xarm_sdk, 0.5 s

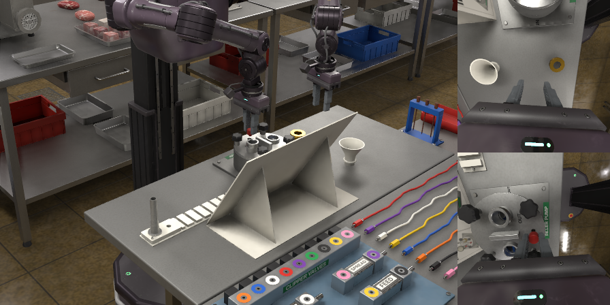R 321 53 111, 0 0 -100, -100 -1 0, 20. L 401 291 152, 1 0 -100, -99 16 -1, 42. Base. Camera 1596 -1192 1013, -65 59 -49, 67 75 1
right.set_servo_cartesian([321.1, 53.1, 111.0, -179.9, 0.0, -89.6])
right.set_gripper_position(155)
left.set_servo_cartesian([400.6, 291.3, 151.6, -179.6, -0.2, -99.0])
left.set_gripper_position(321)
base.move(0.0, 0.0, 0.0)

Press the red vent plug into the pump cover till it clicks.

right.set_servo_cartesian([322.2, 51.0, 110.9, -179.9, 0.0, -89.6])
right.set_gripper_position(4)
left.set_servo_cartesian([401.5, 289.6, 151.7, -179.6, -0.2, -99.0])
base.move(0.1, -0.1, 0.0)
